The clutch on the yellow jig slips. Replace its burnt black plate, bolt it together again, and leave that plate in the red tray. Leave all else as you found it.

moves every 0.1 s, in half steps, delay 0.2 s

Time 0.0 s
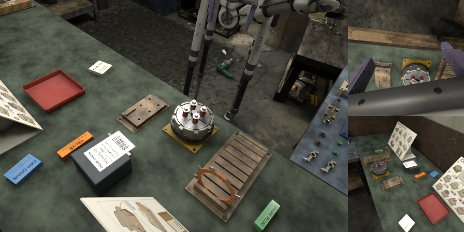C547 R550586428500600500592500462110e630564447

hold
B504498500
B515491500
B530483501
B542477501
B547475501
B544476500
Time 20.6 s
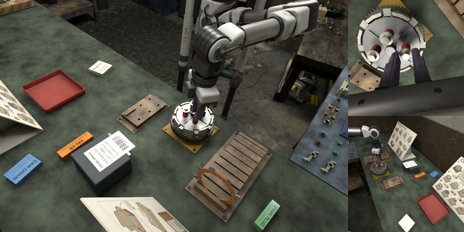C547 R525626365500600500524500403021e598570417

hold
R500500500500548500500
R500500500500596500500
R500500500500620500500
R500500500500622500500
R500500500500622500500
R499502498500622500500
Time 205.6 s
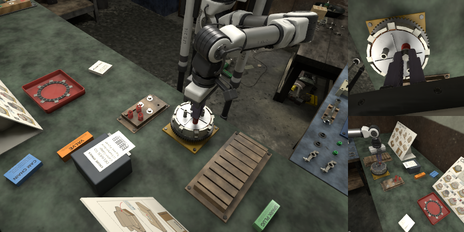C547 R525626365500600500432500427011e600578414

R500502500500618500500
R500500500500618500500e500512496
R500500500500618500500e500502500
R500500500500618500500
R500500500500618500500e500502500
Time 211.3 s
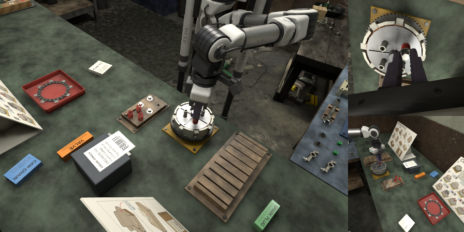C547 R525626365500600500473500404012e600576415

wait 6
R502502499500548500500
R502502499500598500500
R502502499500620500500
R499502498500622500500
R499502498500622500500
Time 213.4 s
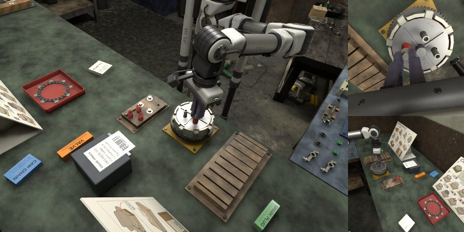C547 R525626365500600501465500594011e600586412

R499502498500622500500e498494501
R500502500500622500500
R500502500498622501500e500502500
R500502500500624500500e499490503
R500502500500624500500
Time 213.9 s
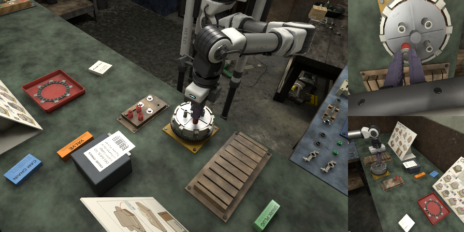C547 R525626365500600500567500574011e600585412

R500502500500622500500e500500500
R500502500500622500500e501496502
R500502500498622501500
R500502500498614501510
R500502500499576498500
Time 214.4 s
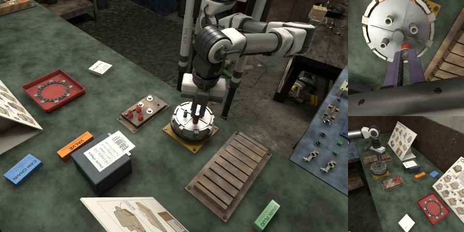C547 R525626365500600501597500474011e600584412

R500502500499534498500
hold
hold
hold
hold
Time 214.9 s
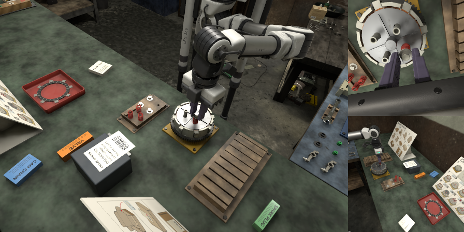C547 R525627365500600500567500426021e600588411

hold
R500500500500452500500
R500500500500404500500
R500498500500380500500
R500498500500378500500e501466513
R500500500501378502500
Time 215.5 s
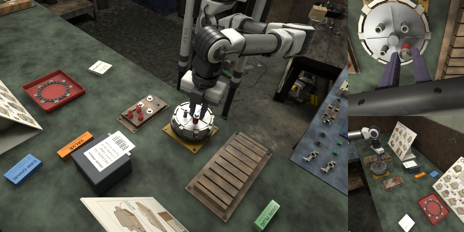C547 R525627365500600500592500461021e600585412

R500500500501378502500
R500500500500378500500
R500500500500378500500
R500500500500380500500e499490503
R500500500500380500500
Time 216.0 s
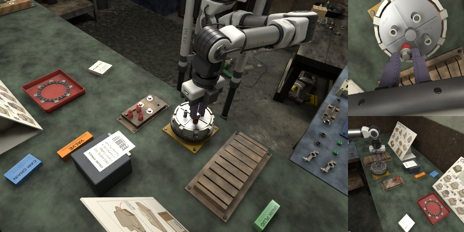C547 R525626365501600500577500564021e600577415

R500500500501378502500e501508497
R500500500500378500500
R500502500500378500500e501508497
R500498500500378500500e499502498
R500500500501378502500e501506497
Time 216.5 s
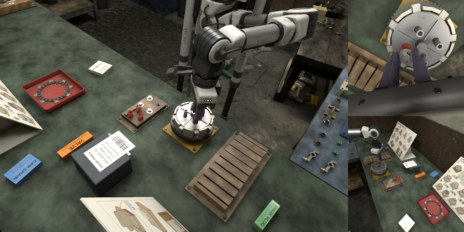C547 R525627365501600500479500598021e599575416

R500500500500378500500e502502499
R500500500500378500500
R500500500500378500500e499504498
R500500500500378500500
R500502500500380500500e501510497
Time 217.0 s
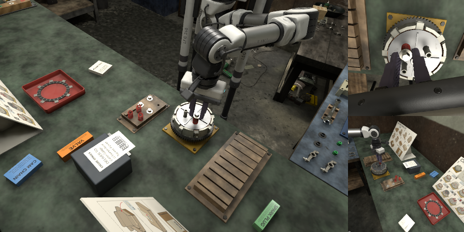C547 R525626365500600500404500527021e599575416

R500498500500380500500e500500500
R500500500500378500500e501496502
R500500500500378500500e500498500
R500500500500386500479
R500500500502424499500
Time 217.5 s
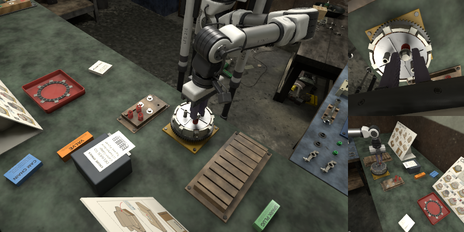C547 R525626365500600500431500427021e599575416

R500498500500466500500
hold
hold
hold
hold
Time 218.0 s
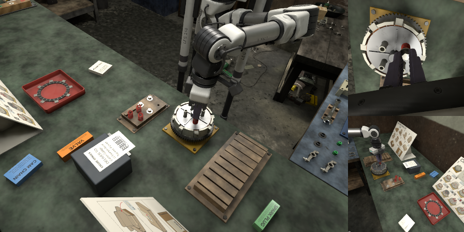C547 R525626365500600500470500404011e599573416

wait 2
R502502499500548500500
R502502499500596500500
R502502499500620500500
R502502499499622498500e502542484
R502502499499622498500
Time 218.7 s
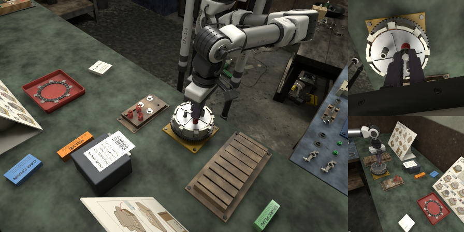C547 R525626365500600500433500426011e600576415

R501502497500622500500
R501502497500620500500
R499502498500620500500e499508496
R499502498498622501500e501496502
R500502500498622501500
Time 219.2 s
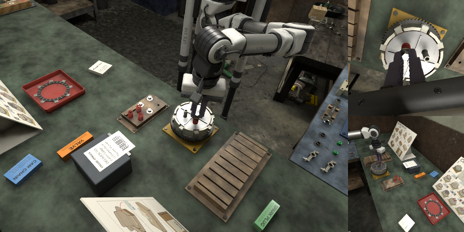C547 R525626365500600501403500525011e600585412

R499502498498622501500e501498502
R499502498500622500500e498494501
R499502498498622501500
R500502500498620501500e501496502
R500502500498620501500
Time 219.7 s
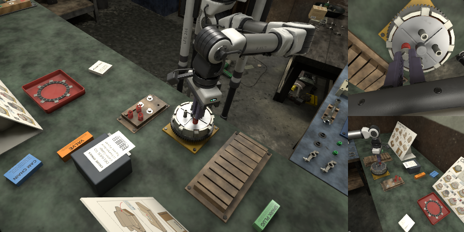C547 R525627365500600501477499597011e600585412

R500502500499622498500e499506498
R500502500499622498500e497496499
R500502500500622500500e498492501
R500502500500622500500
R500502500500622500500e498496501
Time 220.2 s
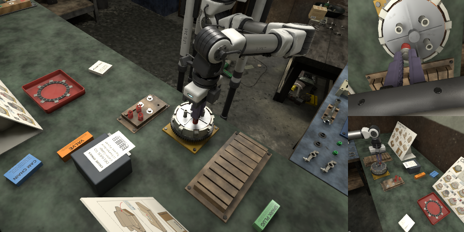C547 R525627365500600500575500566011e600585412

R500502500500622500500
R500502500498622501500e502506499
R500502500500622500500
R500502500499614498510
R500502500499574498500
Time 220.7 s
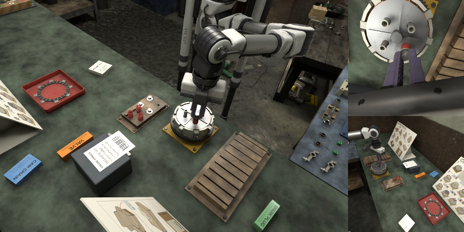C547 R525627365500600500593500464011e600586412

R502502499500532500500
hold
hold
hold
hold
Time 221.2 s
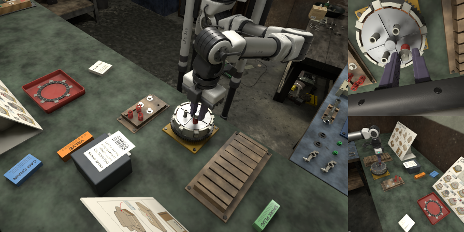C547 R525627365500600501568500427021e600589411

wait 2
R498498501500452500500
R498498501500404500500
R500498500500380500500
R501500502500378500500
R501500502500378500500
R500500500500378500500
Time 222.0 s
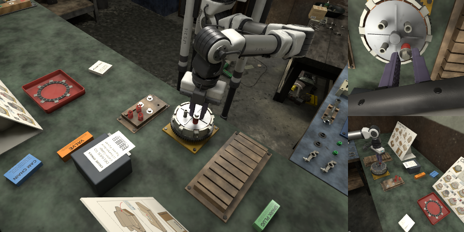C547 R525627365500600500596500473021e600586412

R500500500500378500500
R499500498500378500500
R500500500500380500500
R500500500500380500500e500488504
R500500500501378502500
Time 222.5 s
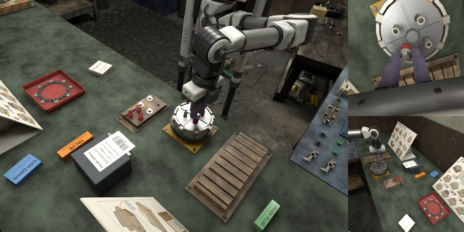C547 R525627365501600500569500573021e600578415

R500500500501378502500e503502501
R500500500500378500500e502504499
R500500500500378500500e500502500
R500500500500378500500e499502498
R500500500500378500500
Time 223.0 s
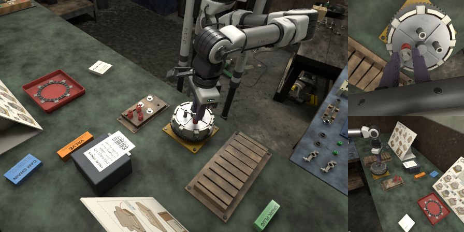C547 R525627365500600501468499595021e600576415

R500500500500380500500e500500500
R500500500500380500500e500500500
R500500500500378500500e499504498
R500498500500378500500e500500500
R500500500500378500500e498496501
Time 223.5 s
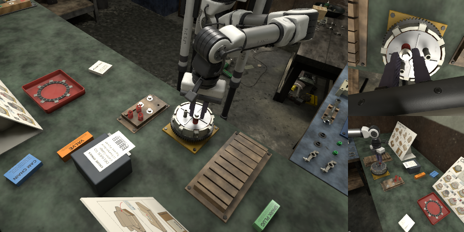C547 R525627365500600500401500516021e600576415

R500500500500378500500e499504498
R500500500500378500500
R500500500500386500479e501508497
R500500500500424500500
R500502500503468501500e502514495
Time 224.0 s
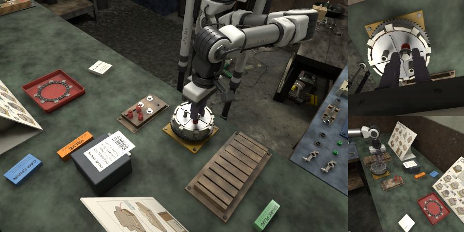C547 R525627365500600500440500420021e599575416

hold
R500500500500500500500
hold
hold
hold
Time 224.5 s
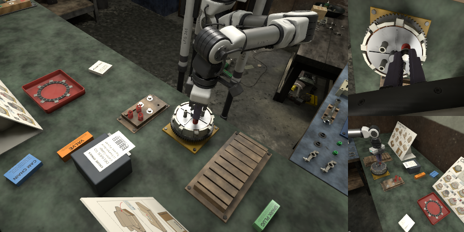C547 R525627365500600501471501404011e600577415

hold
R500500500500548500500
R500500500500596500500
R500500500500620500500
R500500500498620501500
R500500500498622501500
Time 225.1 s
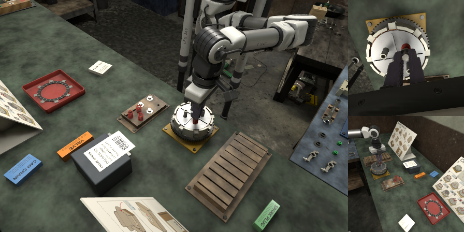C547 R525627365500600501433501425011e600579414

R500502500500622500500
R500502500500622500500e499504498
R500502500500622500500
R500500500498622501500e503500501
R500500500500622500500e501494502
